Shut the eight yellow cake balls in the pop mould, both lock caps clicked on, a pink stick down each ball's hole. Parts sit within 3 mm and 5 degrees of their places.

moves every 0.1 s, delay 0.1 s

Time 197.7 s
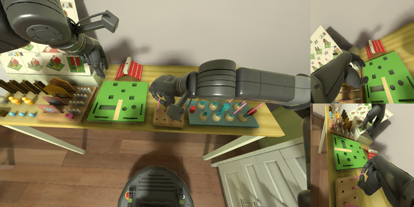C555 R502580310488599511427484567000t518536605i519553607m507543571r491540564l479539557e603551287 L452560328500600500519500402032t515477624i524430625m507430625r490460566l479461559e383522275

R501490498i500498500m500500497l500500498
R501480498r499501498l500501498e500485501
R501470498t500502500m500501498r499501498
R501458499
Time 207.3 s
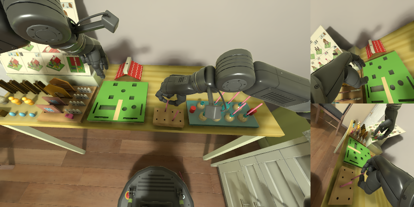C555 R509580308487599512407484534000t518537607i519554609m506543574r490540566l478540559e612555279 L452560328500600500519500402032t515477624i524430625m507430625r490460566l479461559e383522275

Rt500500499i500498498m500500499r500500498l501500499
Rt500501498m500500497r500500497l501500498
Rt500503499i500497499l501500497
R500496499m500500497r500500497
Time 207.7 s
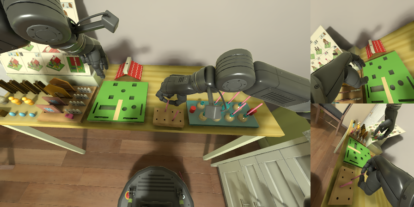C555 R509580308487599512407484534000t518536606i519553608m506544571r490540564l479540557e612555279 L452560328500600500519500402032t515477624i524430625m507430625r490460566l479461559e383522275

R500490499m500500497r500500497l500500498
R500480498m500500497l500500498
R501469498500501500500r500501498l500501498e498481504
R508462498499502499500i501497499
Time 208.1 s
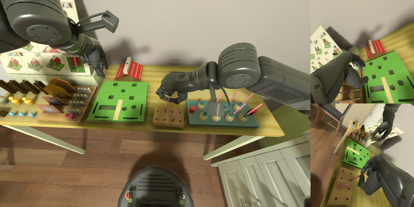C555 R509574308487599512407484534000t517536606i519553608m506544568r490540561l479540555e611552280 L452560328500600500519500402032t515477624i524430625m507430625r490460566l479461559e383522275

R521462497498504499500
R537471496497505499500
R551484496498505499500
R558495495498505499500
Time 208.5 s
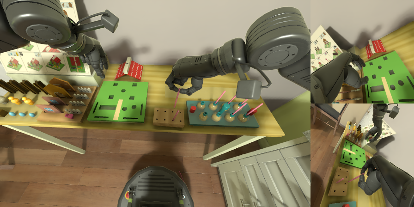C555 R521563307489599510409486540000t517536606i520552608m506544568r490541560l479541554e618546273 L452560328500600500519500402032t515477624i524430625m507430625r490460566l479461559e383522275

R561499495498505499500
R561499495497505499500
R560499495497505499500
R557500495497504499500
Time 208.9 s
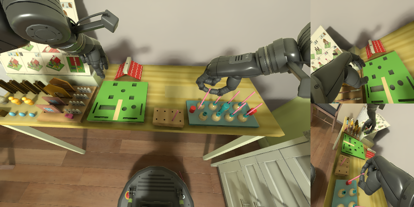C555 R544563306491599507412488546000t517536606i520552608m506544568r490541560l479541554e630547253 L452560328500600500519500402032t515477624i524430625m507430625r490460566l479461559e383522275

R554500496498504499500
R542503497498503499500
R526507498499502499500
R510509498
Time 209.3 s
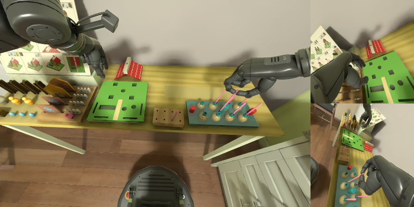C555 R561564305491599505414490550000t517536606i520552608m506544568r490541560l479541554e634546238 L452560328500600500519500402032t515477624i524430625m507430625r490460566l479461559e382522276

hold
R499501499
hold
hold
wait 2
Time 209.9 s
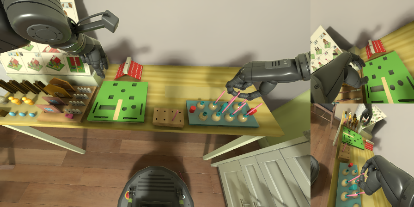C555 R562566305492600505414490550000t517536606i520552608m506544568r490541560l479541554e635546237 L452560328500600500519500402032t515477624i524430625m507430625r490460566l479461559e383522276

Rt501503499m500500499
R498499499
hold
hold
hold
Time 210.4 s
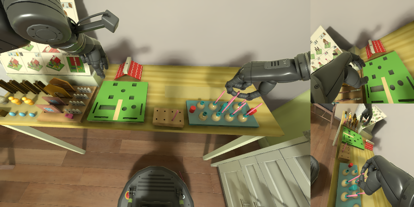C555 R561566305492600505414490550000t518537606i520552608m506544567r490541560l479541554e635546237 L452560328500600500519500402032t515477624i524430625m507430625r490460566l479461559e383522276

R499501498502500501500
R499503498503500502500
R499504499
hold
R499501500
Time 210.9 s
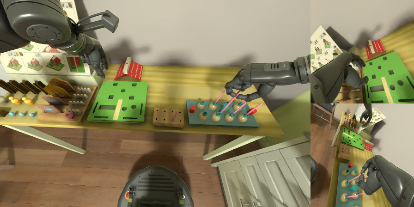C555 R561567305490599508414487550000t518537606i520552608m506544567r490541560l479541554e635546235 L452560328500600500519500402032t515477624i524430625m507430625r490460566l479461559e383522276

hold
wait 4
R500499499
R500503499
R500507499
